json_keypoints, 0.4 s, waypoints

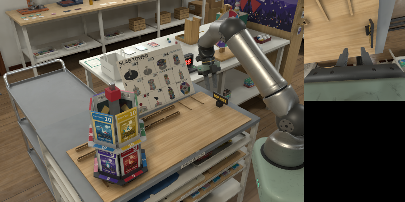R 298 -446 1003, -21 27 -94, -78 -62 -1, 34. Base. Camera 389 890 1741, 14 -84 -53, -99 -15 -2
{"arm": {"points": [323.4, -478.7, 1115.5, 319.6, -428.9, 1003.1, 277.3, -462.6, 1002.6]}, "base": [0.0, 0.0, 0.000]}

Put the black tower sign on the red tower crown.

{"arm": {"points": [289.6, -522.2, 1078.8, 279.4, -474.9, 965.7, 241.7, -513.8, 965.8]}}
